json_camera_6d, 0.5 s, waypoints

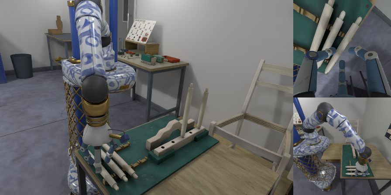R -152 210 610, -5 93 37, -75 21 -62, 38, tips 0 -27 147, 24 14 147, -24 14 147. Base. Camera 493, 7 -92 -39
{"arm": {"position": [-0.152, 0.210, 0.610], "rotation": [0.654, 0.308, -0.691, -0.755, 0.211, -0.621], "gripper": 0.038, "thumb": [0.000, -0.027, 0.147], "index": [0.024, 0.014, 0.147], "middle": [-0.024, 0.014, 0.147]}, "base": [0.000, 0.000, 0.000]}

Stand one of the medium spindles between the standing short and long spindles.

{"arm": {"position": [-0.154, 0.233, 0.620], "rotation": [0.653, 0.331, -0.682, -0.755, 0.209, -0.621], "gripper": 0.038, "thumb": [0.000, -0.027, 0.147], "index": [0.024, 0.014, 0.147], "middle": [-0.024, 0.013, 0.146]}, "base": [0.000, 0.000, 0.000]}
